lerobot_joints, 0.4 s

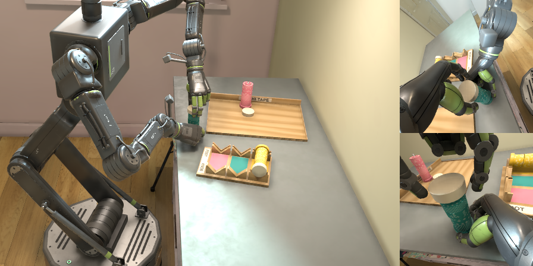R joints 43 30 -90 113 -2 -45 118, 363 87 14, -6 71 -70, 100 8 0, 29, tips 14 16 124, 14 75 125, 6 45 62, -10 43 56, -22 42 51. L joints 111 47 -130 130 65 -29 32, 359 89 127, -1 0 -100, -46 89 0, 62, tips 15 -8 124, 24 -85 125, 6 -85 125, -10 -40 66, -21 -39 60. Torso joints 411. Base. Camera 646 -1458 1081, -14 82 -56, 98 20 5
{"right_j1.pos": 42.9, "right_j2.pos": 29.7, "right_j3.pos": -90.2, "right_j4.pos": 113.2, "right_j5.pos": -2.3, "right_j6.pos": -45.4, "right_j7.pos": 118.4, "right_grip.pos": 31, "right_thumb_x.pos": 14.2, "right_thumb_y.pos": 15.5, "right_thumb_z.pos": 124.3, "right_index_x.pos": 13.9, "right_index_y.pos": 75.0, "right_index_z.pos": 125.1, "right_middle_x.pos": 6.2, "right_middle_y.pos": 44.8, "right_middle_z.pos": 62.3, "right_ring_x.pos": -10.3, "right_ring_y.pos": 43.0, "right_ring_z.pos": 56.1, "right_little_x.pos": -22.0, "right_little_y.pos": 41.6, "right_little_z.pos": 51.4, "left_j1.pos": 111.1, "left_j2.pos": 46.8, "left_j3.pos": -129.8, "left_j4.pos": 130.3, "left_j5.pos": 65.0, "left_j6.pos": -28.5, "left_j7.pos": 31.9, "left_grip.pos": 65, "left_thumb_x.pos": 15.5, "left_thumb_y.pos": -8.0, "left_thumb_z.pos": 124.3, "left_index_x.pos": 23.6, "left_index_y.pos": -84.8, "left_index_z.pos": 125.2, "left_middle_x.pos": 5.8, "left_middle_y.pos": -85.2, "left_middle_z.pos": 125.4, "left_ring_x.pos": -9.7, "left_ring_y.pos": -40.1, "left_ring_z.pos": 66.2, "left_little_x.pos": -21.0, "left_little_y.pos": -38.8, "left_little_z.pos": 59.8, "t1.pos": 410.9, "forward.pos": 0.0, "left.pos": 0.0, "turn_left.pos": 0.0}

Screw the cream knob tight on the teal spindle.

{"right_j1.pos": 42.9, "right_j2.pos": 29.7, "right_j3.pos": -90.2, "right_j4.pos": 113.0, "right_j5.pos": -2.5, "right_j6.pos": -45.3, "right_j7.pos": 118.4, "right_grip.pos": 15, "right_thumb_x.pos": 14.6, "right_thumb_y.pos": 45.9, "right_thumb_z.pos": 117.2, "right_index_x.pos": 19.2, "right_index_y.pos": 45.2, "right_index_z.pos": 117.0, "right_middle_x.pos": 6.2, "right_middle_y.pos": 44.9, "right_middle_z.pos": 62.3, "right_ring_x.pos": -10.7, "right_ring_y.pos": 42.6, "right_ring_z.pos": 55.6, "right_little_x.pos": -21.3, "right_little_y.pos": 40.8, "right_little_z.pos": 51.6, "left_j1.pos": 97.2, "left_j2.pos": 43.7, "left_j3.pos": -114.6, "left_j4.pos": 139.3, "left_j5.pos": 39.2, "left_j6.pos": -66.6, "left_j7.pos": 86.5, "left_grip.pos": 65, "left_thumb_x.pos": 15.6, "left_thumb_y.pos": -7.2, "left_thumb_z.pos": 124.3, "left_index_x.pos": 23.6, "left_index_y.pos": -84.6, "left_index_z.pos": 125.2, "left_middle_x.pos": 5.7, "left_middle_y.pos": -85.0, "left_middle_z.pos": 125.4, "left_ring_x.pos": -9.8, "left_ring_y.pos": -40.2, "left_ring_z.pos": 66.1, "left_little_x.pos": -20.7, "left_little_y.pos": -38.7, "left_little_z.pos": 59.8, "t1.pos": 410.6, "forward.pos": 0.0, "left.pos": 0.1, "turn_left.pos": 0.0}
